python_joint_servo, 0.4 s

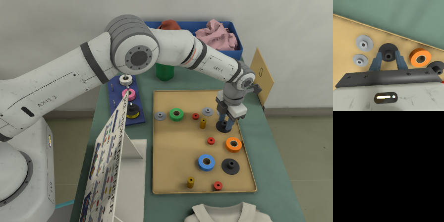R joints -5 66 60 0 54 0, 760 58 28, 0 0 -100, 8 -100 0, 36. Torso joints 489. Base. Camera 365 -398 720, 22 62 -75, 95 -32 1
arm.servo_j([-0.084, 1.150, 1.048, -0.004, 0.944, 0.001])
arm.gripper.move(0.036)
torso.move(0.489)
base.move(0.000, 0.000, 0.000)

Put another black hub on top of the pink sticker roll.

arm.servo_j([-0.084, 1.163, 1.046, -0.004, 0.932, 0.000])
arm.gripper.move(0.031)
